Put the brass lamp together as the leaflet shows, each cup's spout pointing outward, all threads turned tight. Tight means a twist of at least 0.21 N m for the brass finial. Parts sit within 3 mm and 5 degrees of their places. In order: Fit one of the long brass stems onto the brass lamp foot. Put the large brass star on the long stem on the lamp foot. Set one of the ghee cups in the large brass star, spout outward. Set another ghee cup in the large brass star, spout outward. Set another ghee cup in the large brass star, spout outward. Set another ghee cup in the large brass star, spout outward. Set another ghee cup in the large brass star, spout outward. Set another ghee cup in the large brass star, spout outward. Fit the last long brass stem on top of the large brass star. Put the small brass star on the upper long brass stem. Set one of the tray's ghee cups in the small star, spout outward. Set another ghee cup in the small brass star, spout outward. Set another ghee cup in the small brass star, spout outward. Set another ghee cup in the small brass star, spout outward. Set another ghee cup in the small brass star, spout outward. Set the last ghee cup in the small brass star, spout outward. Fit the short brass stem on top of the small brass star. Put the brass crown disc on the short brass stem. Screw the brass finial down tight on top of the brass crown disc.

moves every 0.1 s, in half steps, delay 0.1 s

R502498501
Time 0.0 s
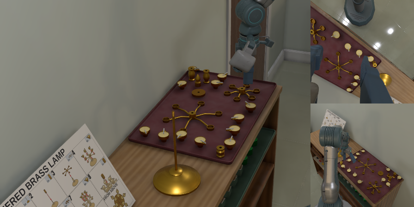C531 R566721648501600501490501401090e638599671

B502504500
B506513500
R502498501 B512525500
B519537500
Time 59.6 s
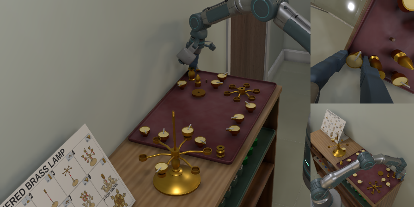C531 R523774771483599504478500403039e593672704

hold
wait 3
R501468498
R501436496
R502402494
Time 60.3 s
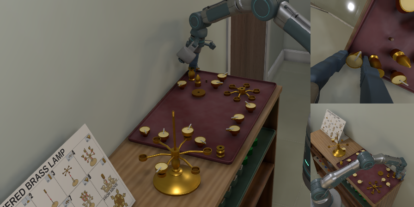C531 R523769771483598504478500403039e594669703

R505390491
R506384485500498500500
R508386479
R510388467500498500500
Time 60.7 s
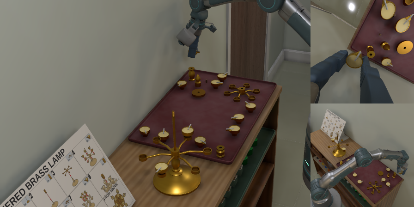C531 R524744768483598504478500402039e598659698

R514394456500496500500
R520412435498494499500
R523434415498494499500
R525466398500492500500
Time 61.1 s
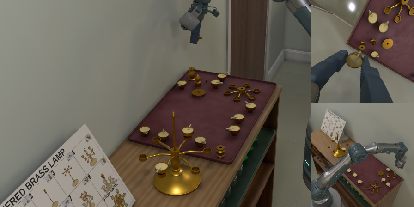C531 R527729757482598503481500402039e605645688

R524492389500492500500
R521506386498490499500
R513508385498490499500
R508506386498490499500
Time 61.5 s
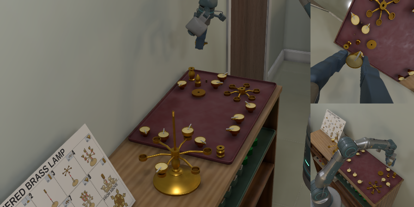C531 R531729731482598503489501401039e611634674

R504506384498492499500
R503506384498492499500
R501506383500492500500
R498506384500490500500
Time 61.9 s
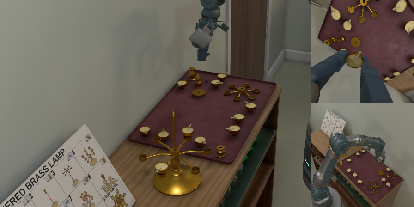C531 R531731711482598502494501400039e615628663

R496506383498490499500
R494506385498490499500
R494506385498490499500
R494506385497490501500
